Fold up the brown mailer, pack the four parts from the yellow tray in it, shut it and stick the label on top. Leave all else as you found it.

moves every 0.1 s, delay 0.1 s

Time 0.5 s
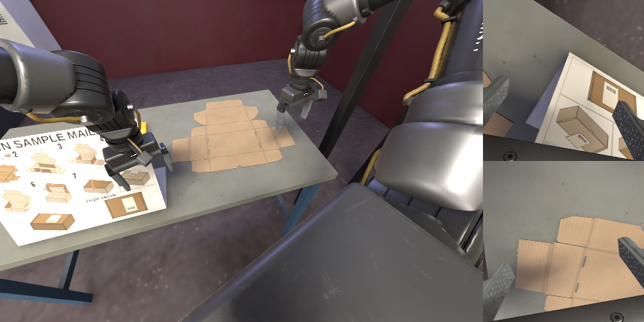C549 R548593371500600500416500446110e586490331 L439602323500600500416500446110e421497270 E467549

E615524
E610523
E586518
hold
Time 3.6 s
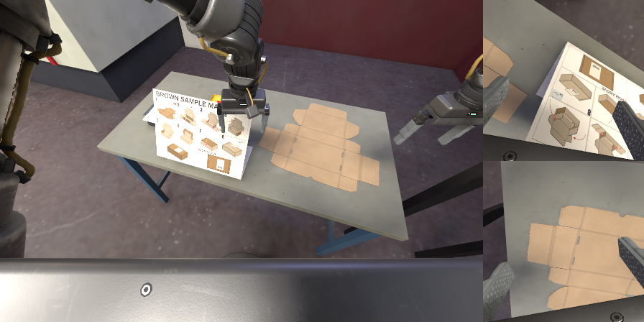C556 R619590323500600500400500500110e629487270 L502600343500600500400500500110e458494309 E500556

hold
hold
hold
L500499500500499500500
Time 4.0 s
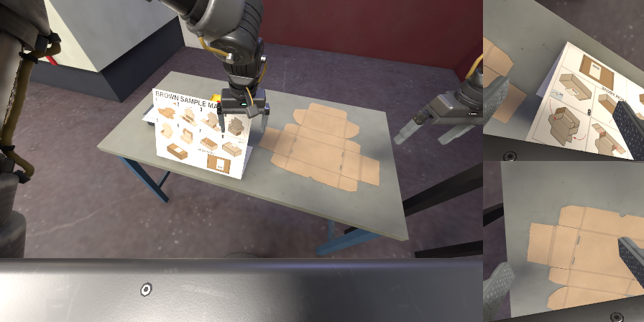C556 R619590323500600500400500500110e629487269 L502600343500600500400500500110e458494308 E500556

L499499500500496500500
L498499500500493500500
L497499500500491500500
L497499500500488500500
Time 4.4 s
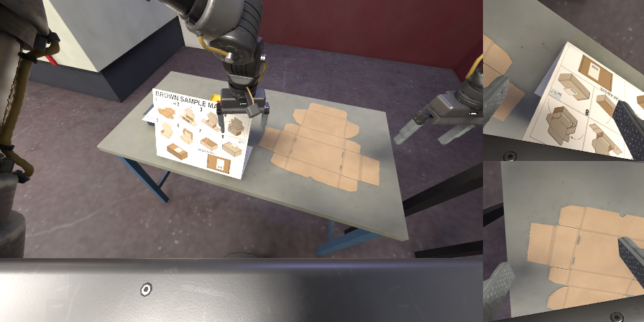C556 R619590323500600500400500500110e629487269 L501599343500600500400500496110e458494308 E500556

L496498500500485500500
L495498500500482500500e494499501
L494498501500479499500e493498501
L494498501500476499500
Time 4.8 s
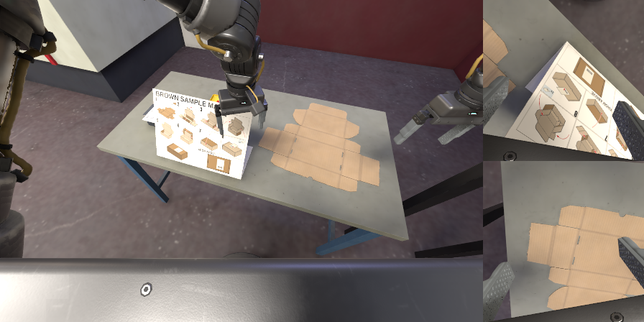C556 R619590323500600500400500500110e629487269 L500599343500600500403500477110e456494309 E500556

L493498500500474500500
L492497500499472500500
L492497500499470500500e490500502
L491497501500467500500e490499501
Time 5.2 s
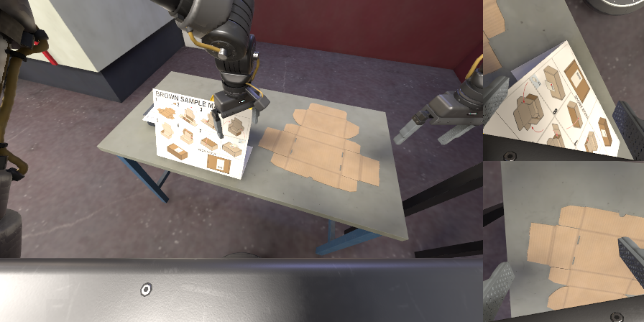C556 R619590323500600500400500500110e629487269 L498598343500600500416500446110e452494310 E500556

L490497501500465500500e489498501
L490496501500463500500e487499502
L489496500499461500500e486500502
L489496500499459500500e486501502
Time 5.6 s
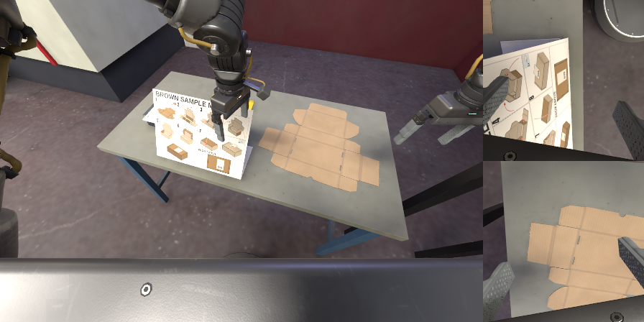C556 R619590323500600500400500500110e629487270 L494597344501600500449500414110e448494311 E500556

L488496500499457500500e485501502
L488496501500457500500e485500502
L487496500500456500500e484501502
L486496500499455500500e484501502
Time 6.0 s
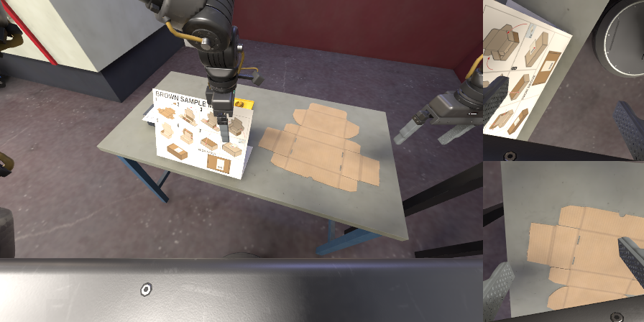C556 R619590323500600500400500500110e629487269 L490596344501600499502499400110e442494312 E500556

L486496500499454500500e484501501
L486496500499453500500e484501501
L486496500499452501500e484502501
L486496500499452501500e484502501
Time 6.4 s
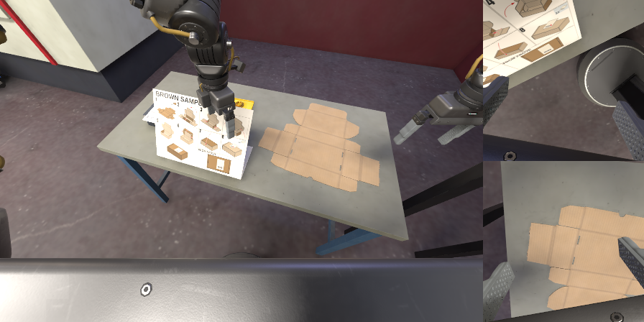C556 R619590323500600500400500500110e629487269 L485594344502600499559498419110e436495312 E500556

L486496500499453500500e484502501
L485496499500453500500
L485496499499453501500
L485496499499453501500e485503500
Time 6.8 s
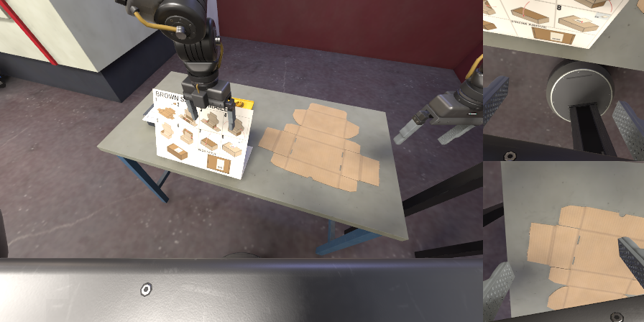C556 R619590323500600500400500500110e629487269 L479593344502600499596498471110e429496313 E500556

L485496500499454501500e485502499
L485496499500455501500e485501498
L486496499500456501500e485502499
L486496499500457500500e485503499
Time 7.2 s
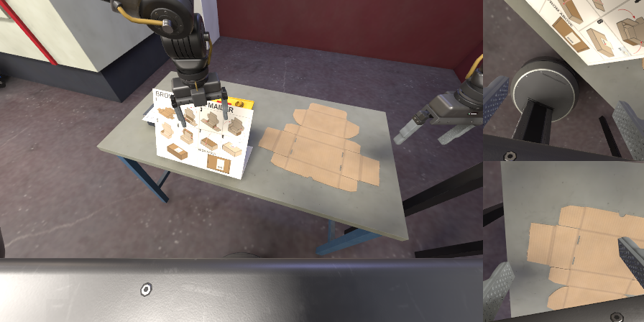C556 R619590323500600500400500500110e629487269 L473591344501600499595499531110e423497312 E500556

L486496499499459500500e485503499
L486497499499460500500e486503499
L487498499499462501500
L488498499500464501500
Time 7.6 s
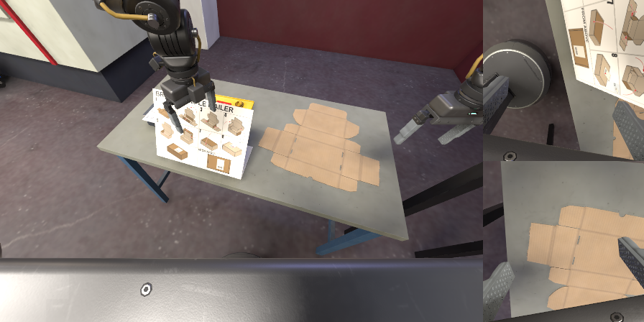C556 R619590323500600500400500500110e629487269 L468590344501600500564499577110e417498312 E500556

L489497498500466501500
L489497498500468500500
L489498499500470500500
L490498499500473500500e492500498
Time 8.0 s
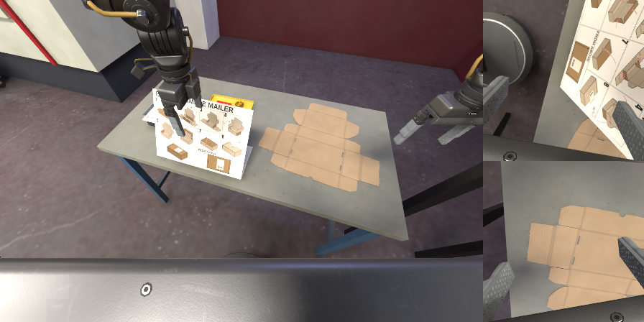C556 R619590323500600500400500500110e629487269 L464589343501600500522500597110e413499312 E500556

L491498499500476501500
L492498499500478500500
L493499499500481500500
L494499499500483500500
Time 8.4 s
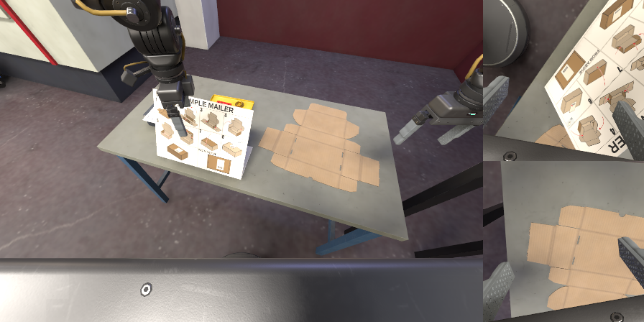C556 R619590323500600500400500500110e629487270 L460588343500600500489500599110e409500311 E500556

L495499499500486500500
L496499499500489500500
L497499500500492500500
L498499500
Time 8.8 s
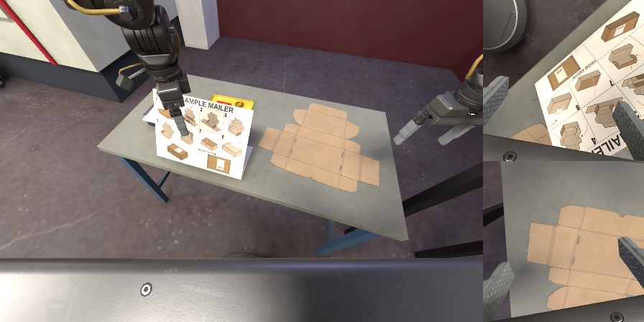C556 R619590323500600500400500500110e629487270 L458588343500600500469500595110e407501311 E500556

L499500500500498500500
hold
hold
hold
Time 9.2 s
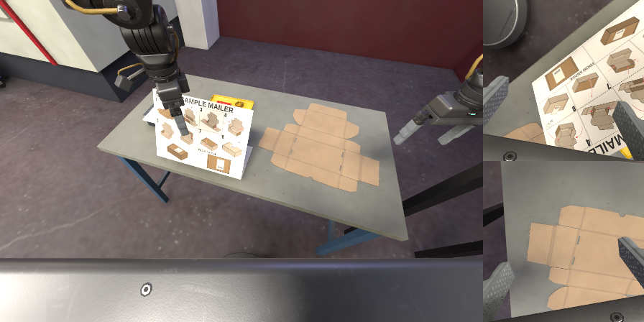C556 R619590323500600500400500500110e629487269 L458588343500600500465500594110e407501311 E500556

hold
R501500499
R502500499501499501500
R503500499502499502500
R505500499502499503500
R507501498503498504500
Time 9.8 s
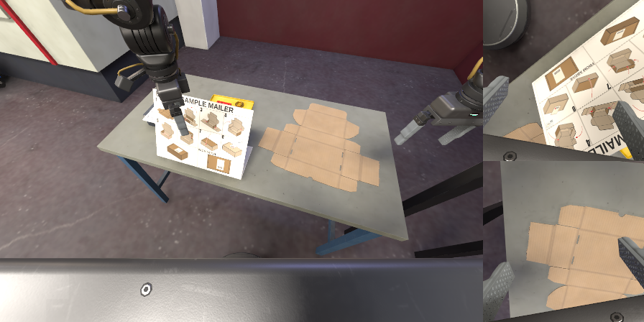C556 R620590323499600501400499499110e630488268 L458588343500600500465500594110e407501311 E500556

R508502498504497505500
R508504498505496506500
R509504498506496507500
R509506497507495507500e524521477
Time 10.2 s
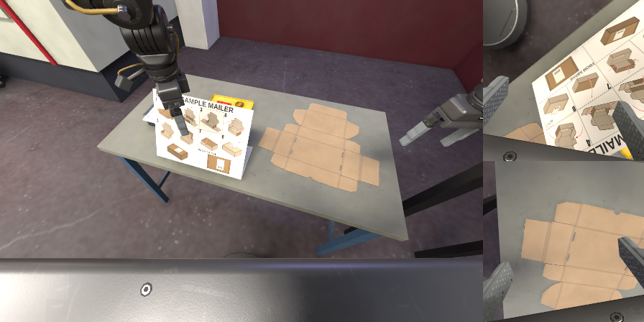C556 R623591323492600506400492496110e635491263 L458588343500600500465500594110e407501311 E500556

R508508498508494508500e526526475
R506510498509493509500e526530474
R505512499510492510500e525533474
R502514500511491510500e525538474
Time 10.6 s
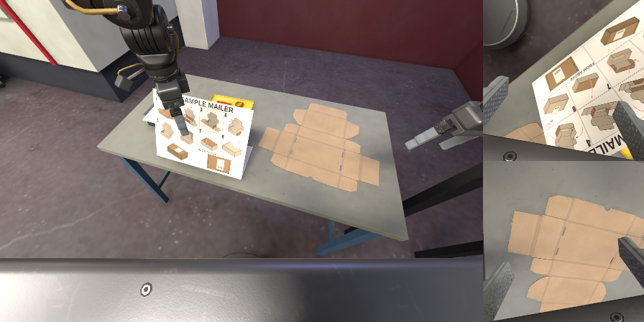C556 R626594322481597515402483487110e645500253 L458588343500600500465500594110e407501311 E500556

R498517502513490510500e524543476
R493519505514489511500e523549478
R487521508515488511500e521554481
R481522511517486511500e518559484
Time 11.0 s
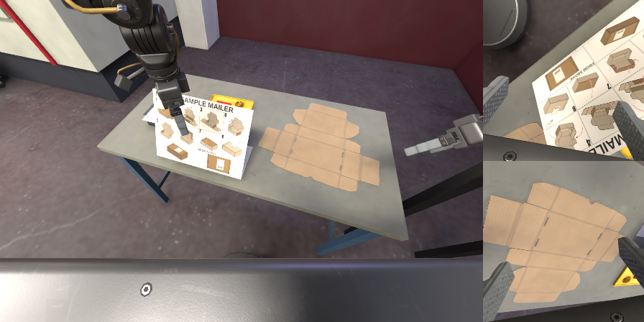C556 R626600323465590527408473470110e654516244 L458588343500600500465500594110e407501311 E500556

R475523514519485511500e513564490
R468521519520485511500e509566496
R460519524521485510500e504570503
R454516529523485509500e498571509
